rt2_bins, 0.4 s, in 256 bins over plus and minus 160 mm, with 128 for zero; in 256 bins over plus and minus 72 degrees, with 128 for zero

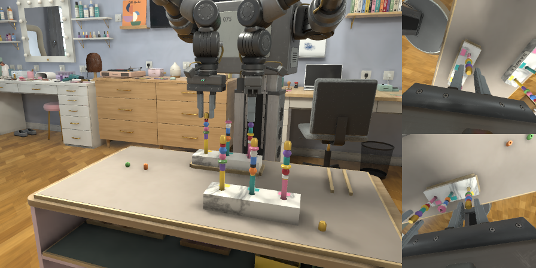R 429 2 180, -2 -1 -100, 12 -99 0, 24. L 407 140 181, 1 0 -100, 94 35 0, 24. Base. Camera 1245 423 355, -85 -46 -25, -48 88 0

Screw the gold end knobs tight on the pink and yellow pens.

0 128 128 128 128 128 169 231 128 128 129 128 129 169 231 128 128 128
